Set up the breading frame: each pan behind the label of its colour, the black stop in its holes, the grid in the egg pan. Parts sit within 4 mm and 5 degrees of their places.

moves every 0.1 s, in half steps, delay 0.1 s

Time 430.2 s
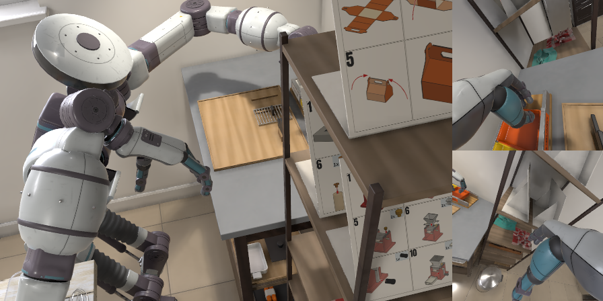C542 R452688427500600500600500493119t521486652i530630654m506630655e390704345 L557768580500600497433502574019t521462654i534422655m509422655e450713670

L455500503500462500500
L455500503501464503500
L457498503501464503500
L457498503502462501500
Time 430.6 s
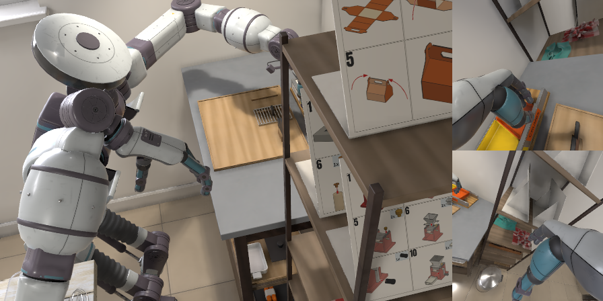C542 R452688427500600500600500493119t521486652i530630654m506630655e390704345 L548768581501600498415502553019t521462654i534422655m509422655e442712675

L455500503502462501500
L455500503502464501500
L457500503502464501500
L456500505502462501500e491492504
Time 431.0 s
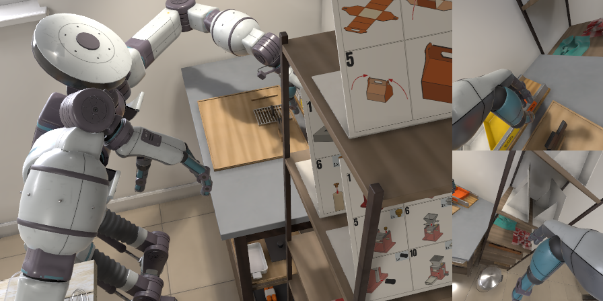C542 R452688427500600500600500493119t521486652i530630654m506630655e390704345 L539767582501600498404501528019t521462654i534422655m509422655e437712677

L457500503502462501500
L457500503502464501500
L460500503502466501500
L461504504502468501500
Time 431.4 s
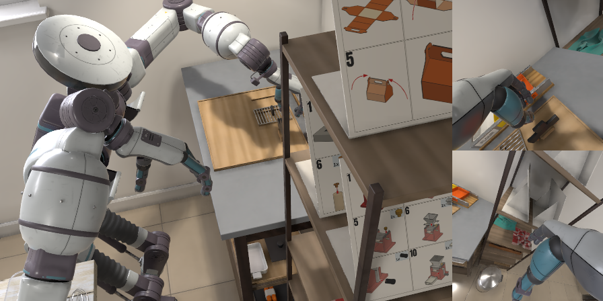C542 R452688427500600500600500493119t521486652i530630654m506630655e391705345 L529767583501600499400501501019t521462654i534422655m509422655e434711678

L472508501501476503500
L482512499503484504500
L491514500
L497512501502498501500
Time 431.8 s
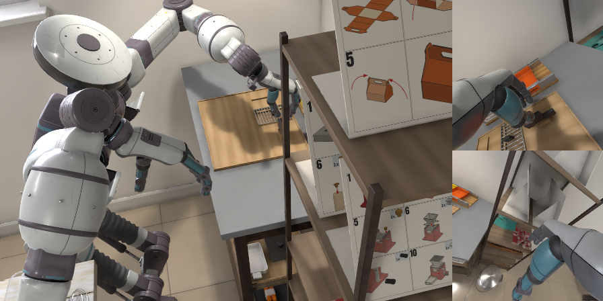C542 R452688427500600500600500493119t521486652i530630654m506630655e391705345 L523769583500600499402500483019t521462654i534422655m509422655e435712678

L500506500
hold
hold
hold
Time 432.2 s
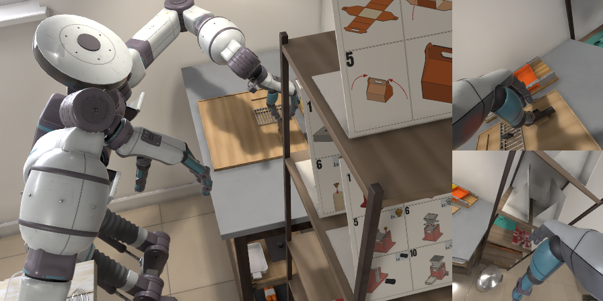C542 R452688427500600500600500493119t521486652i530630654m506630655e391705345 L523770583500600500402500482019t521462654i534422655m509422655e436712678

L499512502
L496526503
L496534503498502499500
L499532502t500497500i500502500m500502500
L499530502t500494500i500505500m500505500e497502501
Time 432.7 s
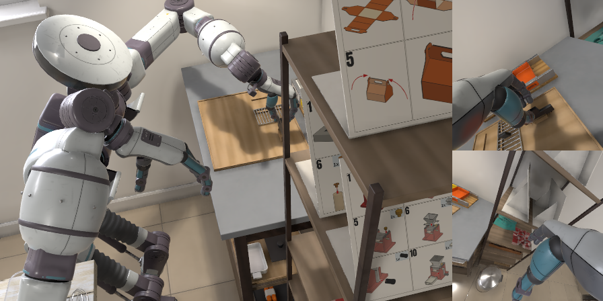C542 R452688427500600500600500493119t521486652i530630654m506630655e391705345 L522775584500600500402500482019t521462654i534422655m509422655e435714678

L500524500t500494500i500505500m500505500
L500514500t500494500i500506500m500505500
L500508500t500494500i500506500m500505500
Lt500495500i500506500m500505500
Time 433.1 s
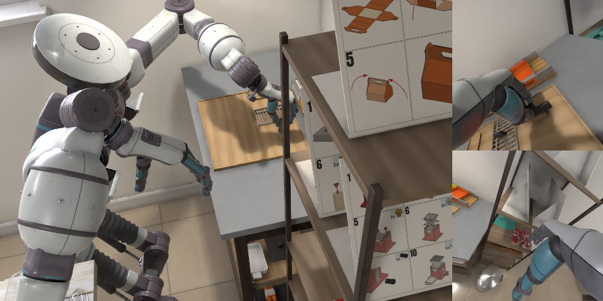C542 R452688427500600500600500493119t521486652i530630654m506630655e390704345 L522780584500600500402500483008t521456654i534428655m509427655e435714678

Lt500498499i500502499m500501499
L500502500t502484494i498507497m499506496
Lt504470487i497513494m498512493
Lt505461482i496518492m498517491
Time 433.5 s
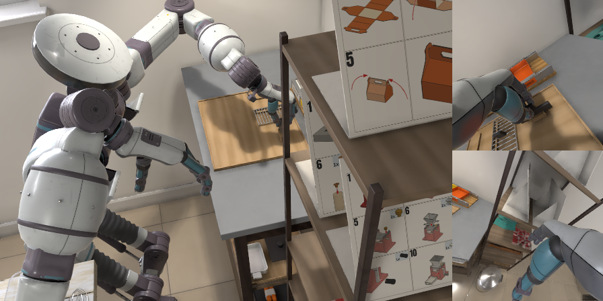C542 R452688427500600500600500493119t521486652i530630654m506630655e390704345 L522780584501600500402500483004t521454654i534430655m509430654e435714678

Lt505463482
L500488500i496519492m499517491
L500464500
L501438498
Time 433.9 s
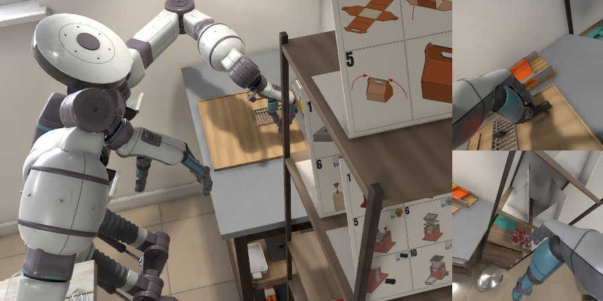C542 R452688427500600500600500493119t521486652i530630654m506630655e390704345 L522779584501600500402500483002t521452653i533430655m509430654e435714678

L503420499500504500500
L515422497502512501500
L531444494502524501500
L543468492500534500500e507486495
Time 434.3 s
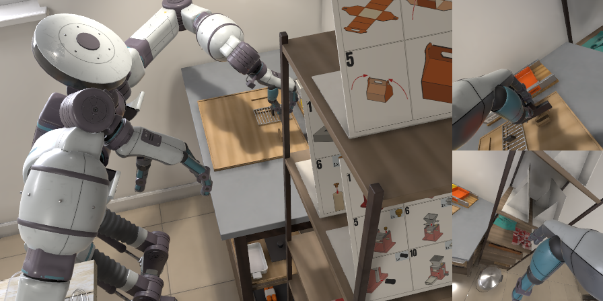C542 R452688427500600500600500493119t521486652i530630654m506630655e390704345 L524765584501600500401501486002t521452653i533430655m509430654e434711678

L548488492500538500500e507490495
L548496492500538500500
L546500491498538499500
L546500491498538499500
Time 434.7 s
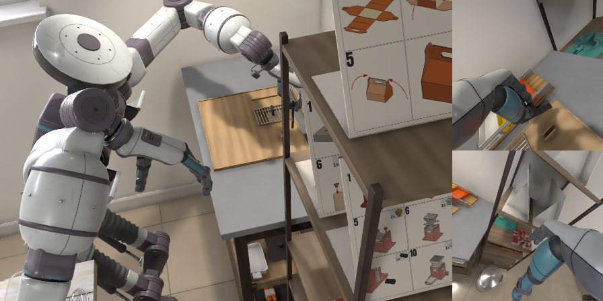C542 R452688427500600500600500493119t521486652i530630654m506630655e391705345 L533761582500600501401500512002t521452653i533430655m509430654e436709677

L546502491498538499500
L546502491500536500500
L546502491500536500500
L548502492498538499500e531494481
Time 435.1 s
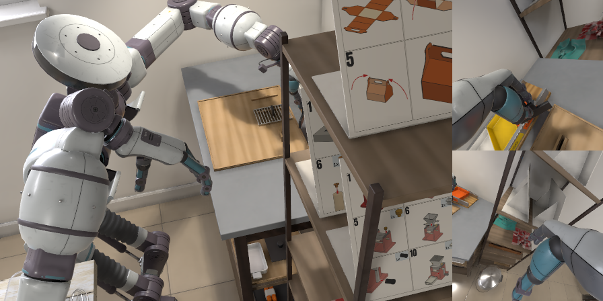C542 R452688427500600500600500493119t521486652i530630654m506630655e391705345 L542761580500600500408500539002t521452653i533430655m509430654e441710675

L547502490498538499500e531494481
L546500491498538499500
L544502490500538500500
L546502491500536500500
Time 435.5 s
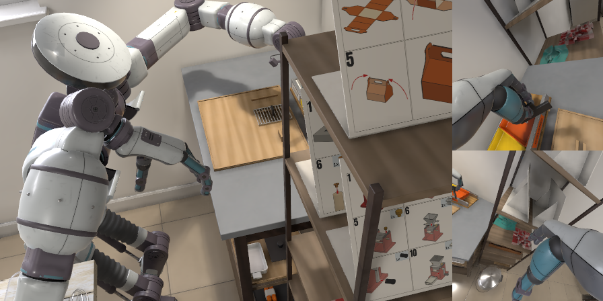C542 R452688427500600500600500493119t521486652i530630654m506630655e390704345 L552761578500600500422500563002t521452653i533430655m509430654e448709671

L549500491500536500500
L548502492500538500500
L546500491500538500500
L546500491500536500500
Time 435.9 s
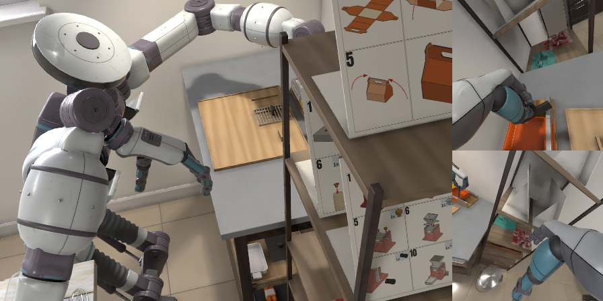C542 R452688427500600500600500493119t521486652i530630654m506630655e390704345 L562761576500600500442500581002t521452653i533430655m509430654e457711664

L546500491502536501500e555504450
L544506490502536501500t505465483e554504448
L542518491501534498500e552510449
L533532493501528498500
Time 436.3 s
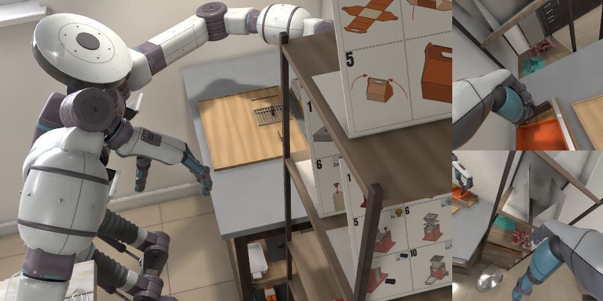C542 R452689427500600500600500493119t521486652i530630654m506630655e390704345 L572762575499600500466500594002t521452653i533430655m509430654e469713654

L523546497500518500500
L512550500500510500500
L504544500
L500530500
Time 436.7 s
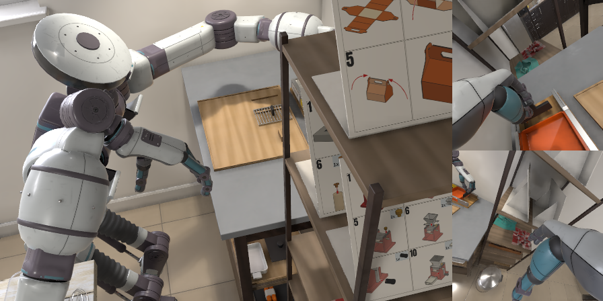C542 R452689427500600500600500493119t521486652i530630654m506630655e390704345 L577770573500600500480500598002t521452653i533430655m509430654e475718647

L498518499
L500506500
L500502500500502500500
hold
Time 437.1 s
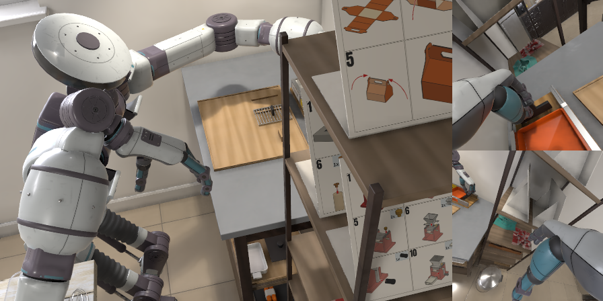C542 R452688427500600500600500493119t521486652i530630654m506630655e390704345 L577775573500600500480500598002t521452653i533430655m509430654e475720647

hold
hold
L499502502
L499504506499500502500
L497506510497500501500
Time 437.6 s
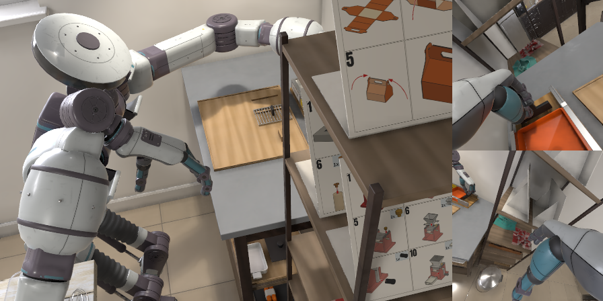C542 R452688427500600500600500493119t521486652i530630654m506630655e390704345 L577775574500600500481500598002t521452653i533430655m509430654e475720647

L497506510496500503500
L497508510496500503500e494500506
L499506511497500501500
L499506511496500500500
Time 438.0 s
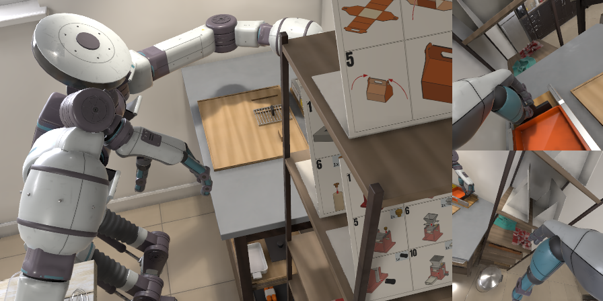C542 R452688427500600500600500493119t521486652i530630654m506630655e390704345 L576776575499600497481502598002t521452653i533430655m509430654e474721648

L499506506
L498510503
L500508500
L500510500
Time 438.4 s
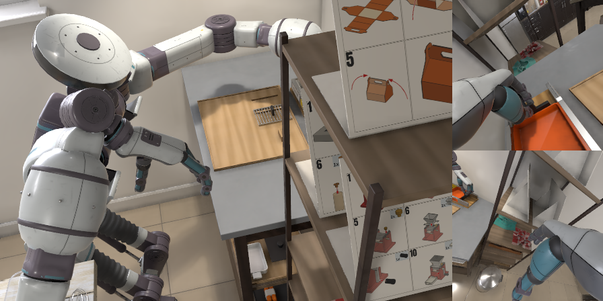C542 R452688427500600500600500493119t521486652i530630654m506630655e390704345 L576778577499600495481504598002t521452653i533430655m509430654e473722649

L500510500
L500512500
L500512500
L500512500
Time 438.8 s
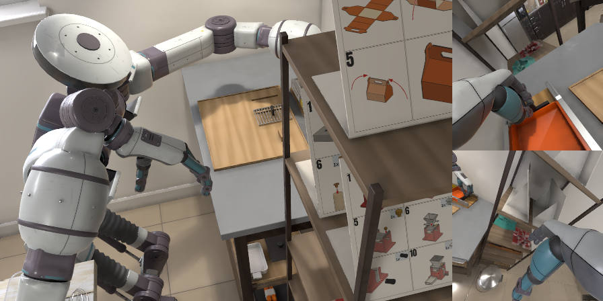C542 R452688427500600500600500493119t521486652i530630654m506630655e391704345 L576780577499600495481504598002t521452653i533430655m509430654e473723649

L500508500
hold
hold
L500506500t504469486i497518492m498516492
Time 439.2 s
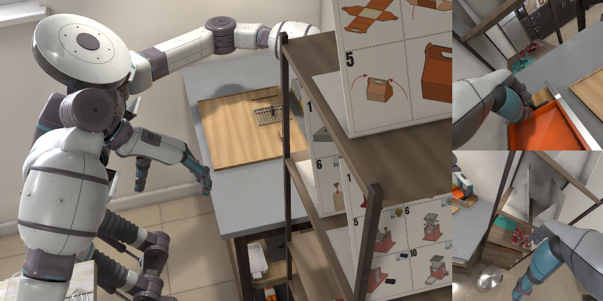C542 R452688427500600500600500493119t521486652i530630654m506630655e390704345 L576781577499600495481504598002t521452653i533430655m509430654e473724649

L500508500t501485495i499508497m499507497
Lt500501500i500499500m501500500
L500506500m501499500
hold
Lt500500499i500499500m500499500
Lt500501500i500498500m500498500
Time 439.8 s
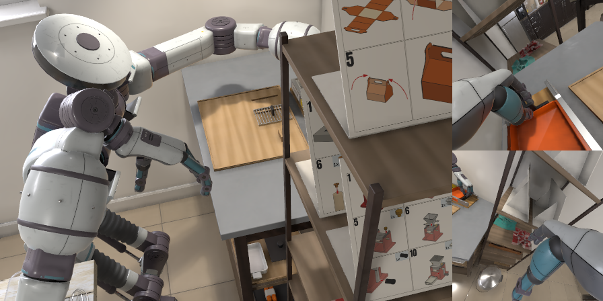C542 R452688427500600500600500493119t521486652i530630654m506630655e390704345 L576781577499600495481504598006t521454653i533428655m510428654e473724649

Lt500505500i500495500m500495500
Lt501506500m499495500
Lt501505500i500498500m500497500
Lt501502500m499500500
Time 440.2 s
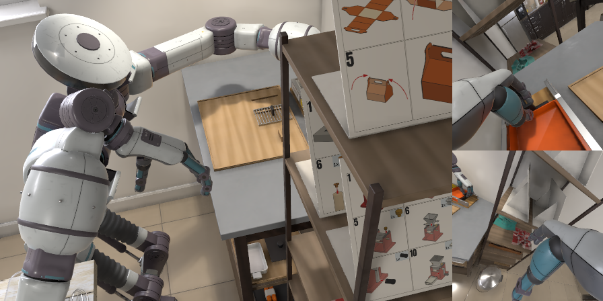C542 R452688427500600500600500493119t521486652i530630654m506630655e391704345 L576782577499600496481504598014t521458653i533424655m509424654e473724649

L500490500m500501500
L500468500
L493452505500496500500e494474510
L475460516502482501500
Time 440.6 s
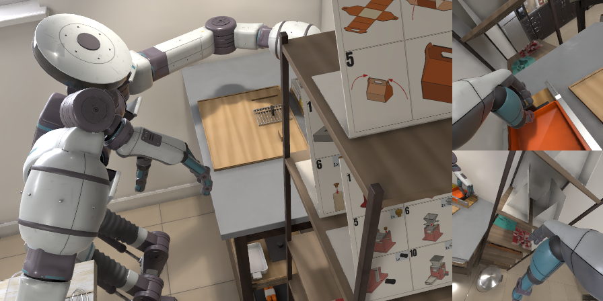C542 R452688427500600500600500493119t521486652i530630654m506630655e391704345 L576779577499600496482504598016t521460653i533424655m509424654e473724649

L458476527502470501500i500499500m500499500
L449492534500464500500
L448496535498462499500
L449500534500462500500
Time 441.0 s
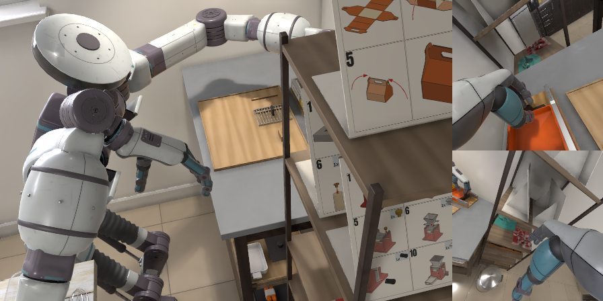C542 R452688427500600500600500493119t521486652i530630654m506630655e390704345 L569773581499600497464503593017t521460653i533424655m509423654e464719659

L448500533502462501500e429482554
L449500531500462500500e429482550
L448500533500462500500e432486544
L447500534500462500500e428490543
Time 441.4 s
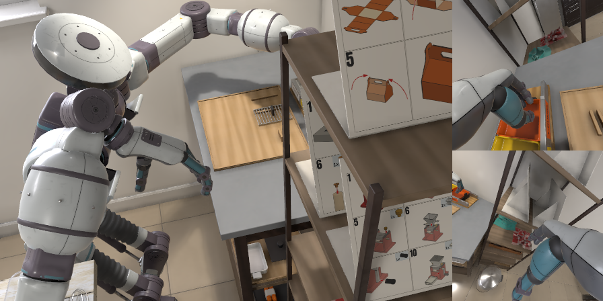C542 R452688427500600500600500493119t521486652i530630654m506630655e390704345 L558773588500600497439502579017t521460653i533423655m509423654e448716671

L448500535502462501500
L449500534502462501500
L450502532502462501500
L450498532502460501500
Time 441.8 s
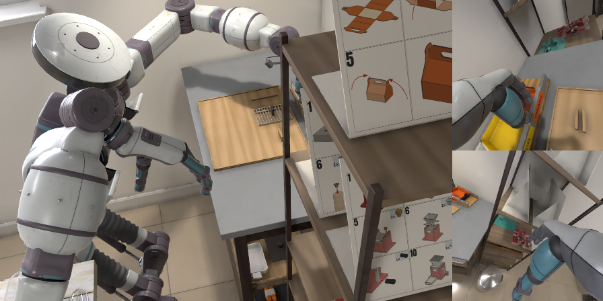C542 R452688427500600500600500493119t521486652i530630654m506630655e390704345 L547774596500600498420501559017t521460653i533423655m509423654e434714678

L449498534502460501500
L448500533502462501500
L448500533503462499500
L449500534502462501500
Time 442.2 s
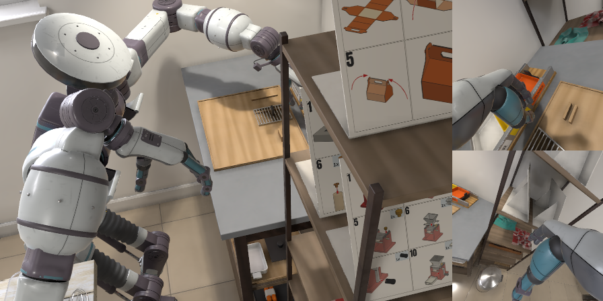C542 R452688427500600500600500493119t521486652i530630654m506630655e390704345 L536773602500600499406501534017t521460653i533423655m509423654e421715683

L449500534502462501500
L449502534502462501500
L450502532502462501500
L452506533502464501500
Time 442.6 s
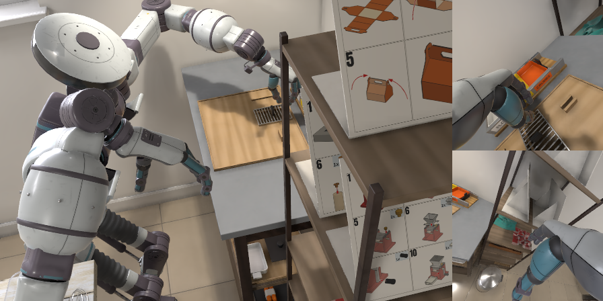C542 R452688427500600500600500493119t521486652i530630654m506630655e390704345 L525773609501600500400501507017t521460653i533423655m509423654e411715686

L458512527503468502500
L470520517503478502500
L485524510502488501500
L495520504
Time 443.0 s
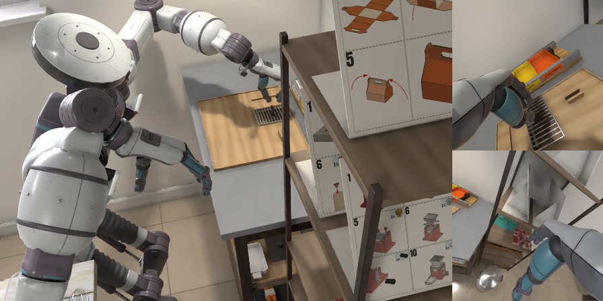C542 R452688427500600500600500493119t521486652i530630654m506630655e390704345 L516775615500600501401500484017t521460653i533423655m509423654e404715688

L499512502
hold
hold
hold
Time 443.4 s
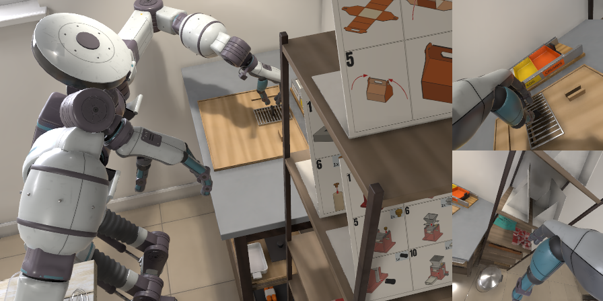C542 R452688427500600500600500493119t521486652i530630654m506630655e390704345 L516778616500600502402500482017t521460653i533423655m509423654e403716688

L499512502
L498526503
L498532503
L499532502t500499500i500502500m500501500
L500528500t500496500i500506500m500505500
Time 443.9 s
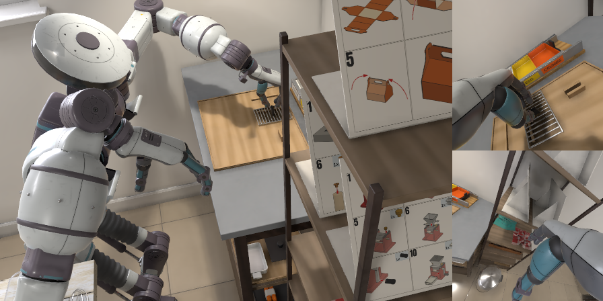C542 R452688427500600500600500493119t521486652i530630654m506630655e390704345 L515782616500600502402500482017t521460653i533423655m509423654e403716688

L500524500
L500514500t500496500i500506500m500505500
L500508500t500497500i500506500m500505500
Lt500497500i500506499m500505500
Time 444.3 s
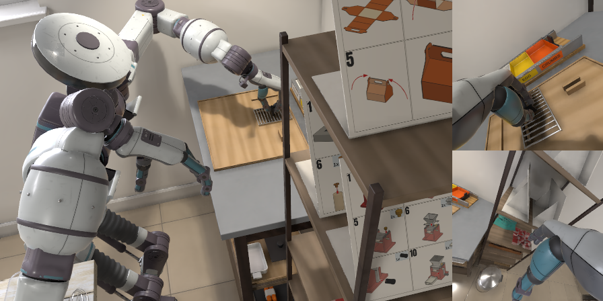C542 R452688427500600500600500493119t521486652i530630654m506630655e390704345 L515787616500600502402500482008t522457653i533429655m509428654e404717688

Lt500502500i500501499m500505500
Lt501493498i499505498m500502498
Lt502478492i498511496m499508495
L500496500t504465485i496517493m498513492
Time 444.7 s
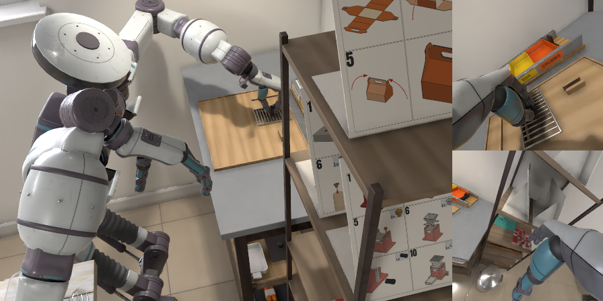C542 R452688427500600500600500493119t521486652i530630654m506630655e390704345 L515788616500600502402500482005t522457653i534432655m509432655e404717688

L500478500t505463483i496518492m498515492
L500454500i496518492m499516492
L504432500
L515422502t505465484i496519492
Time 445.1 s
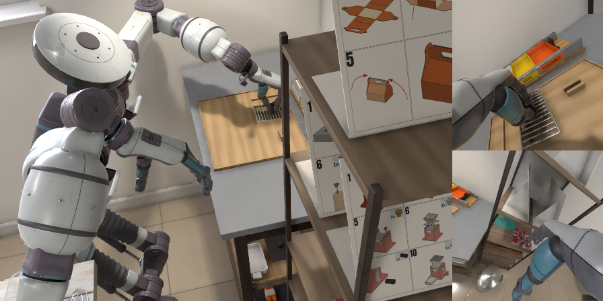C542 R452688427500600500600500493119t521486652i530630654m506630655e390704345 L515783616500600502402500482002t521454652i533433655m508432654e403716688

L543430501m497516491
L568448501
L591472505e572490485
L603490505500498500500e580488480
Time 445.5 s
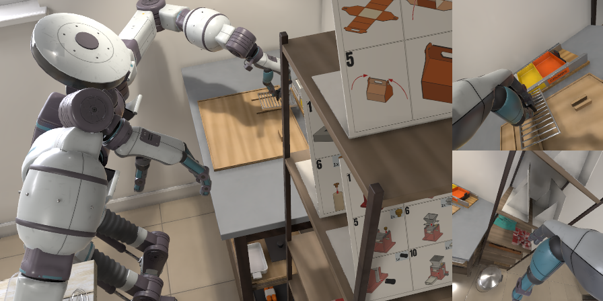C542 R452688427500600500600500493119t521486652i530630654m506630655e390704345 L523769617500600501402500482002t521454652i533433655m508432654e409715687

L609496506498498499500e580490476
L607500505e576496474
L606498506e579496469
L603502505e576496467
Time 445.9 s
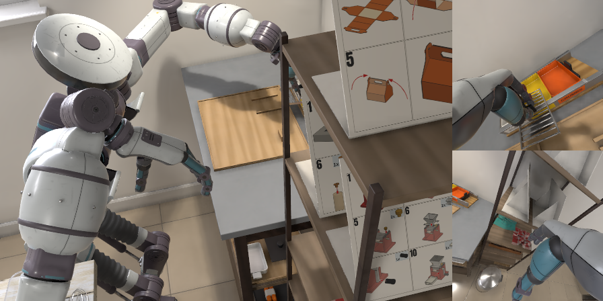C542 R452688427500600500600500493119t521486652i530630654m506630655e390704345 L545768618499600500402499482002t521454652i533433655m507432654e426713682

L589506504
L570510502
L546516503
L529514502
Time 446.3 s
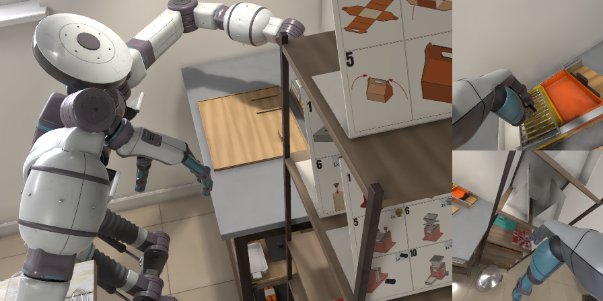C542 R452689427500600500600500493119t521486652i530630654m506630655e390704345 L564769619499600500402499482002t521454652i533433655m507432654e440713675

L512514502
L504510500
hold
hold
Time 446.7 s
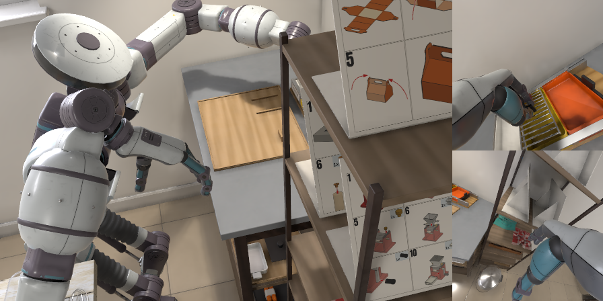C542 R452688427500600500600500493119t521486652i530630654m506630655e390704345 L568772619500600501402500482002t521454652i533433655m507432654e443714674

hold
L499506502498496495500
L499514502497494489500
L499524502497494489500
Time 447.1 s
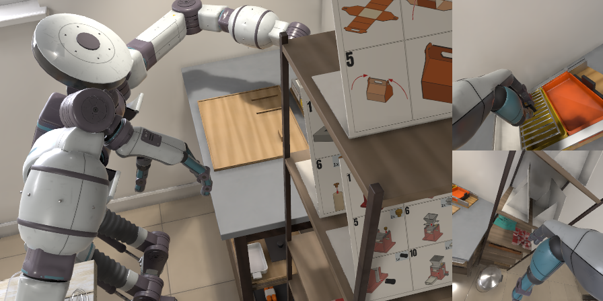C542 R452688427500600500600500493119t521486652i530630654m506630655e390704345 L568772619501600500402501481002t521454652i533433655m507432654e442714674

L499528502499496490500
L500534500
L500536500499500497500e500502500
L500534500e500502500
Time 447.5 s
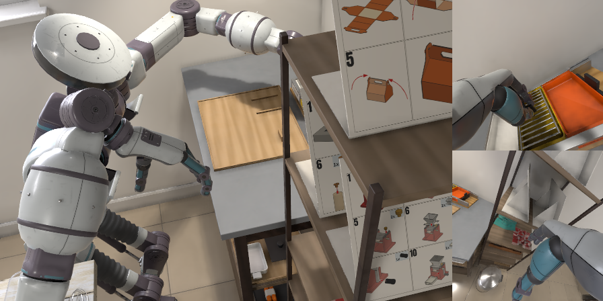C542 R452688427500600500600500493119t521486652i530630654m506630655e390704345 L568778619508600499403507478002t521454652i533433655m507432654e440717675

L500528500t504473489i497515494m500512494
L500520500t501491497i499505498m500504498
L500508500t500501500i500499500m500499500
hold
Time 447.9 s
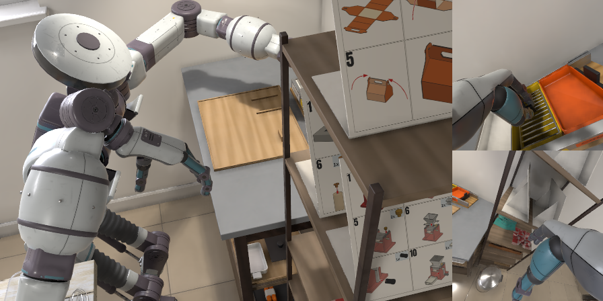C542 R452688427500600500600500493119t521486652i530630654m506630655e390704345 L568784619508600499403508478003t521455652i534433655m507431654e440718675

Li500499500
Lt500500499m500499500
Lt500502500i500497500m500497500
Lt500506500i500492500m500493500
Lt501506501i500491499m501494500
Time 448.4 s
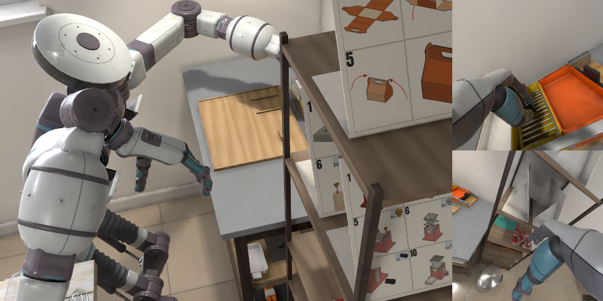C542 R452688427500600500600500493119t521486652i530630654m506630655e390704345 L568784619508600499403508478008t521457652i534430655m507429654e440718675

Lt501503500i500495499m501497500
Lt500500501i500499500
Lm501500500
hold
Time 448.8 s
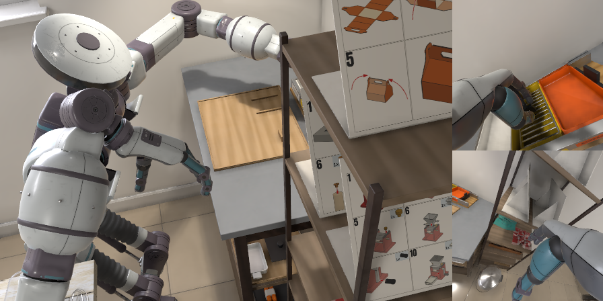C542 R452688427500600500600500493119t521486652i530630654m506630655e390704345 L568784619508600499403508478019t521462653i534422654m508423654e440718675

hold
hold
L500478500
L498454499
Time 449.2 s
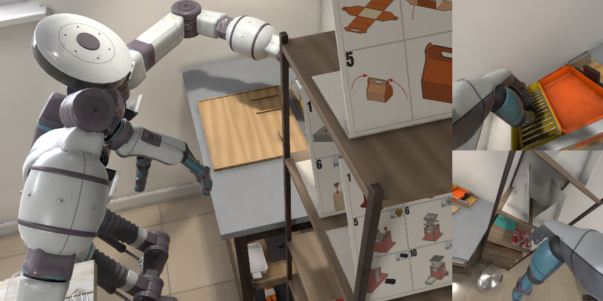C542 R452688427500600500600500493119t521486652i530630654m506630655e390704345 L568784619508600499403508478018t521461654i534423655m509423654e440718675

L495432497
L485426494t500501500i500499500m500499500
L466426483t500504500i500496500m500495500e481476510
L446430470t500508500i500492500m500492500
